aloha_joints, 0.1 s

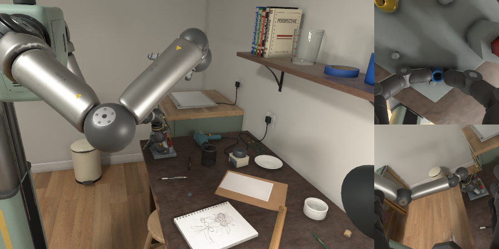R joints 52 45 -30 106 -68 35 170, 496 -56 1354, -12 96 -25, 92 1 -38, 126, tips 0 -75 145, 23 74 147, 0 74 147, -23 74 147. L joints 12 -2 18 70 22 -73 94, 514 365 781, 9 5 -100, 68 -73 3, 12, tips 0 17 129, 23 -97 133, 0 -13 130, -23 -98 133. Torso joints 926. Base. Camera 313 -984 1520, 24 89 -38, 97 -25 3
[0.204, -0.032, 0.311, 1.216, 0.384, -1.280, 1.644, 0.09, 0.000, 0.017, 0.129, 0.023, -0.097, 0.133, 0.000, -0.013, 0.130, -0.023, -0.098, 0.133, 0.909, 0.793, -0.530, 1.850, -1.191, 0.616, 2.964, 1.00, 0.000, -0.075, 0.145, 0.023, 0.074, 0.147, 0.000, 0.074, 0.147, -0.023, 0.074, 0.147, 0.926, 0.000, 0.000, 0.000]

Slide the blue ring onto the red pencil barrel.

[0.194, -0.029, 0.294, 1.261, 0.401, -1.318, 1.639, 0.06, 0.000, 0.015, 0.128, 0.023, -0.095, 0.135, 0.000, -0.010, 0.130, -0.023, -0.098, 0.133, 0.908, 0.793, -0.529, 1.852, -1.191, 0.616, 2.965, 1.00, 0.000, -0.075, 0.145, 0.023, 0.074, 0.147, 0.000, 0.074, 0.147, -0.023, 0.074, 0.147, 0.926, 0.000, 0.000, 0.000]
